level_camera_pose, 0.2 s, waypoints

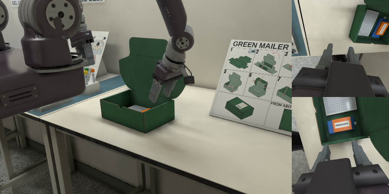R 27 322 982, -33 88 34, 70 -2 71, 58. L -250 246 1214, 17 97 -18, 70 -24 -67, 40. Base. Camera 448, -2 32 95, 100 6 0
R507581496467588534570498571058 L438562553517597482570476433040 B500500500

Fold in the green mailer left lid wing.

R505582495467588534570499572070 L446563563517598487574479436006
